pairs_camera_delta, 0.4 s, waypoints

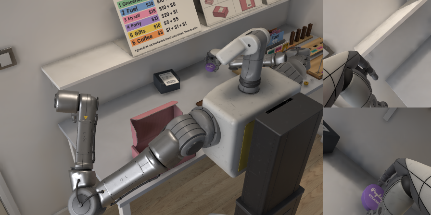R 284 -240 2054, -12 61 78, -63 -65 41, 35, tips 13 14 134, 16 82 135, 7 48 68, -11 46 60. L -353 21 1412, -5 62 78, 35 75 -56, 34, tips 13 -16 134, 16 -85 135, 7 -47 80, -11 -43 71. Base. Camera 1198, -3 -77 -63

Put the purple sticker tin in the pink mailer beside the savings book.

R: position x=+21 y=-25 z=-61 rotation rx=+11.8 ry=-6.2 rz=+6.4 grip=-15 thumb thumb_x=+1 thumb_y=+18 thumb_z=-2 index index_x=+2 index_y=-17 index_z=-3 middle middle_x=+0 middle_y=+0 middle_z=+0 ring ring_x=+0 ring_y=-1 ring_z=+0 | L: position x=+0 y=+0 z=+0 rotation rx=+0.0 ry=+0.0 rz=+0.0 grip=+1 thumb thumb_x=-1 thumb_y=+0 thumb_z=+0 index index_x=+0 index_y=+0 index_z=+0 middle middle_x=+0 middle_y=+1 middle_z=+0 ring ring_x=+0 ring_y=+0 ring_z=+0
